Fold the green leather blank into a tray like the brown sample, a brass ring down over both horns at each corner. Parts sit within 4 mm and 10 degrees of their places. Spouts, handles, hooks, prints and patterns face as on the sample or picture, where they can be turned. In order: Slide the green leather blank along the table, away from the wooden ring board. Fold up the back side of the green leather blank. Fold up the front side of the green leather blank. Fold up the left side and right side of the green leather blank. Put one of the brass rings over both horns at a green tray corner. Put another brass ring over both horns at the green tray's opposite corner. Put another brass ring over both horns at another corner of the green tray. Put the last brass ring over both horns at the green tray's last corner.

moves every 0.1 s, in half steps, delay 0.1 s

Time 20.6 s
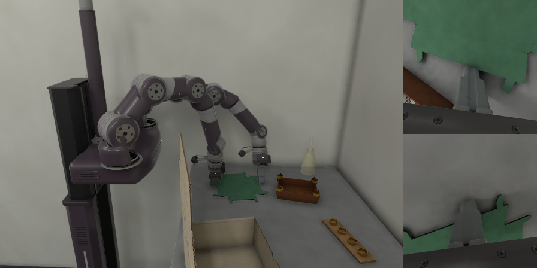C520 R509670539494595532495468594000e488552502 L565670540505594468495533594000e511568559

R510492499 L485494496
R512484501 L483490496
R514478500 L481486496
R516476500 L479484496
R516480500 L479486496
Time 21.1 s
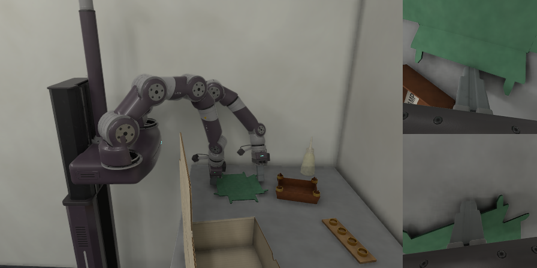C520 R509667539493594532495468594000e489550501 L564667540507594468495533594000e510563559

R506490501 L490498497
R494502501 L502508498
R488514501 L510518499
R486520500 L512520499
R488516497 L508514499
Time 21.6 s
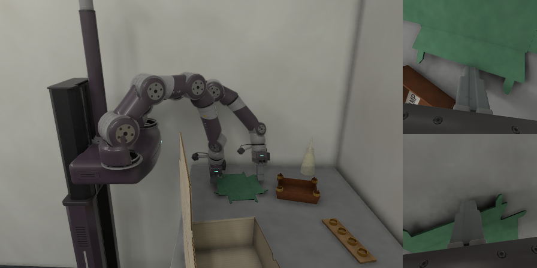C520 R509668539495595532495468594000e488551502 L565668540505594468495533594000e511568559

hold
hold
hold
R502498500 L490496497
R506498499 L484494498
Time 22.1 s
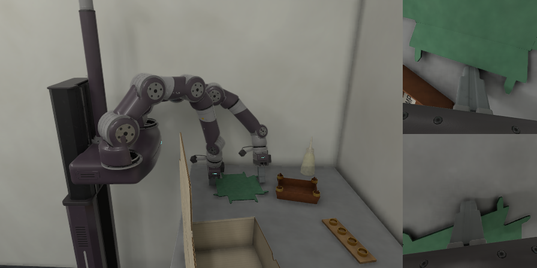C520 R508669539495595532495468594000e488552502 L566670540505594467495533594000e511568559

L484488498
L486484498500500502500
R504496500 L481480496501500506500
L479478496499500508500
L473480495499500508500
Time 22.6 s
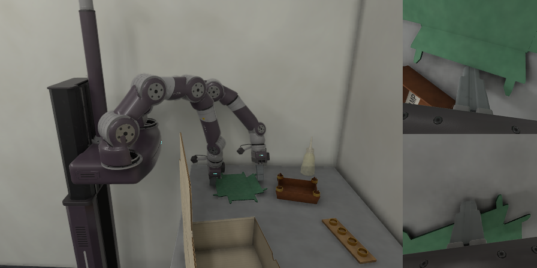C520 R508669539494595532495468594000e488552502 L563665540504594467494533594000e510563558

L467484496499500508500
L461492497501500508500
L463498496501500506500
L469504496
L471510497
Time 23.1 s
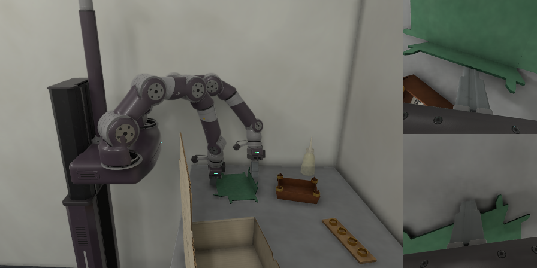C520 R509669539495595532495468594000e488552502 L556663540500595467492532594000e508557558

L475510497
R498498496 L477510497
R496498486 L481512496
R495500472 L484512498
R497500456 L486514498
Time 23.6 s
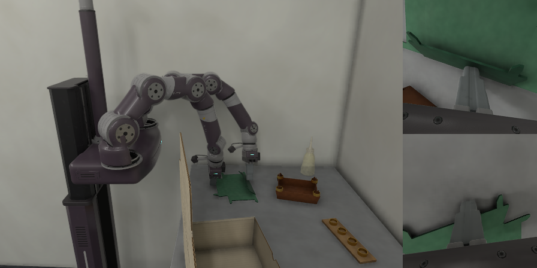C520 R509669537495595532495468594000e488551500 L551666539499595467493532594000e508557558

R500498448 L488516497
R504498463 L492512499
R508498485
R508492497
R510482501500500498500
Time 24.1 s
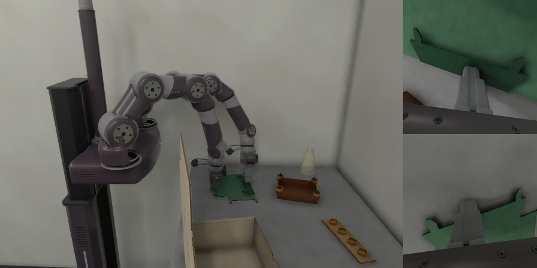C520 R510669529494594532495467594000e489550495 L550668539500595468493532594000e508558558

R512476501501500494500
R514474502501500492500
R522476501501500492500
R529480503501500492500
R535488504
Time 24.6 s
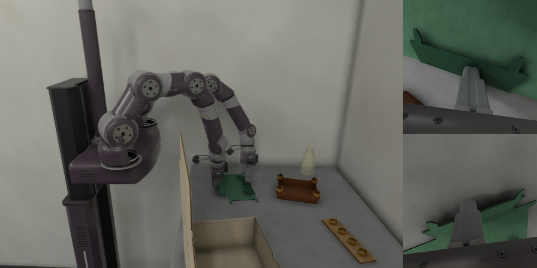C520 R513664529498594533493467594000e489546494 L550668539500595467492532594000e508558558

R531496502500500496500
R528502501
R524506499
R520510500
R518510502
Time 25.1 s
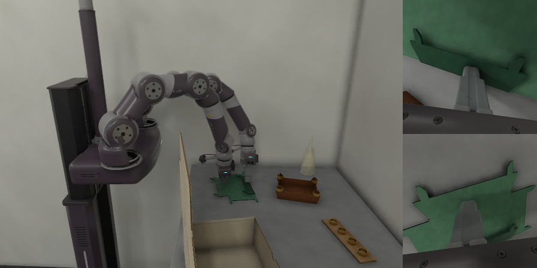C520 R521664530500594533492467594000e492548494 L549668539499595467492532594000e508558558

R514512502
R512512501
R510512499
R508512499
R504508500
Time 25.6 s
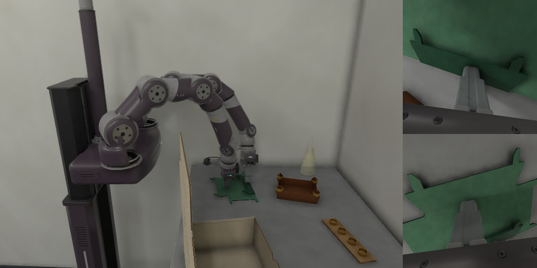C520 R525668530501594533492467594000e494553494 L549668539499595467492532594000e508558558

hold
hold
hold
R498490498
R498480498
R498466500
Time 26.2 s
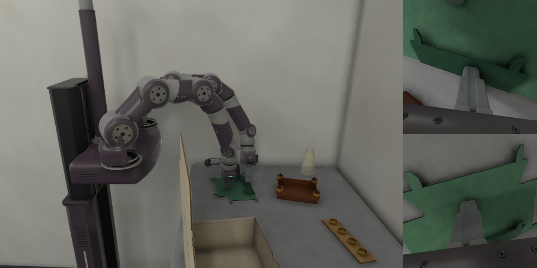C520 R525667530501594533492467594000e494551494 L549668539499595467492532594000e508558558

R498458500
R500460498
R498472498
R498484498
hold
